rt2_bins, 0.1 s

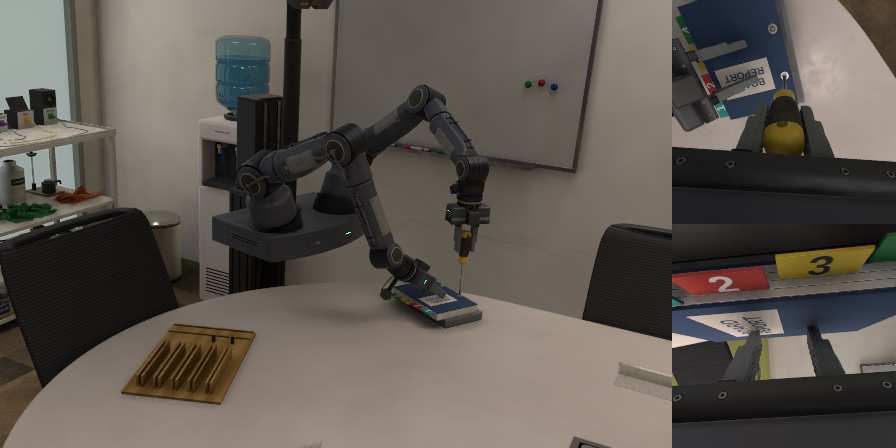R 528 30 63, 25 77 -58, -95 30 0, 46. L 582 70 197, 1 1 -100, 60 80 1, 31. Base. Camera 1500 -1588 836, -61 73 -30, 76 65 5

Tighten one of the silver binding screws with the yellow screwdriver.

0 128 128 128 128 128 128 148 128 128 128 128 129 82 255 128 128 128
